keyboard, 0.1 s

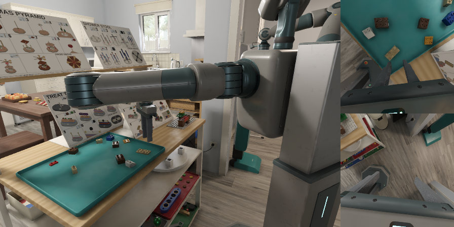R 581 153 1256, 0 100 0, 91 0 42, 128. L -116 387 858, 0 100 1, -52 -1 85, 42. Base. Camera 458, 0 30 95, 100 1 0

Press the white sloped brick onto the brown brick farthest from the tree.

L> a8 f1 s21 q3
